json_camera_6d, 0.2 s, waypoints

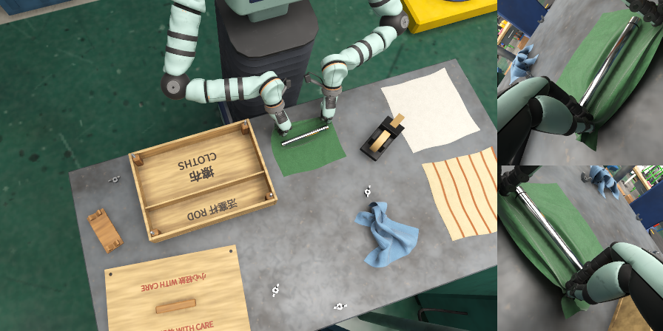R 115 -125 1311, -4 25 97, 50 84 -20, 0, tips 11 33 105, 18 38 104, 3 40 106. L 263 -170 1330, -1 24 97, -10 -97 23, 0, tips 12 -33 106, 17 -42 106, 3 -41 106. Base. Camera 2091, 1 -31 -95
{"right": {"position": [0.115, -0.125, 1.311], "rotation": [0.864, -0.476, 0.164, 0.502, 0.843, -0.196], "gripper": 0.000, "thumb": [0.011, 0.033, 0.105], "index": [0.018, 0.038, 0.104], "middle": [0.003, 0.040, 0.106]}, "left": {"position": [0.263, -0.170, 1.330], "rotation": [-0.995, 0.090, -0.037, -0.096, -0.967, 0.234], "gripper": 0.000, "thumb": [0.012, -0.033, 0.106], "index": [0.017, -0.042, 0.106], "middle": [0.003, -0.041, 0.106]}, "base": [0.000, 0.000, 0.000]}

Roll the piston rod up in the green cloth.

{"right": {"position": [0.117, -0.122, 1.302], "rotation": [0.864, -0.476, 0.164, 0.499, 0.855, -0.145], "gripper": 0.000, "thumb": [0.018, 0.069, 0.084], "index": [0.014, 0.017, 0.091], "middle": [0.005, 0.026, 0.098]}, "left": {"position": [0.265, -0.167, 1.323], "rotation": [-0.995, 0.089, -0.041, -0.095, -0.979, 0.181], "gripper": 0.000, "thumb": [0.013, -0.048, 0.101], "index": [0.017, -0.035, 0.103], "middle": [0.004, -0.038, 0.104]}, "base": [0.000, 0.000, 0.000]}
